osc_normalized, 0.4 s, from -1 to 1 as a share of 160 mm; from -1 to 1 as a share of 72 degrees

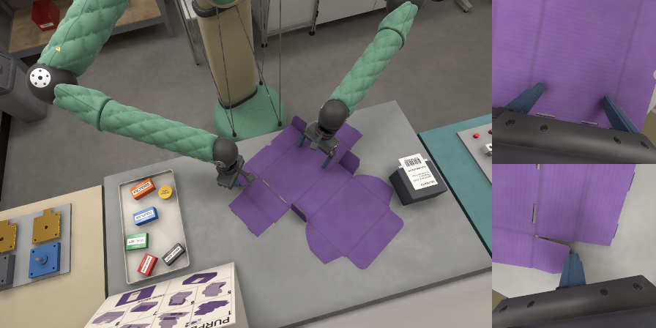R 676 -424 887, 12 0 -99, 57 -82 6, 0. L 731 -127 867, 5 -27 -96, -98 -17 0, 110. Base. Camera 1020 -511 1802, -39 16 -91, 53 84 -8

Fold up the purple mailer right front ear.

[-0.045, 0.025, 0.037, 0.097, -0.175, -0.220, 1.00, -0.002, -0.001, 0.002, 0.000, 0.000, 0.000, -1.00, 0.001, 0.001, 0.001]
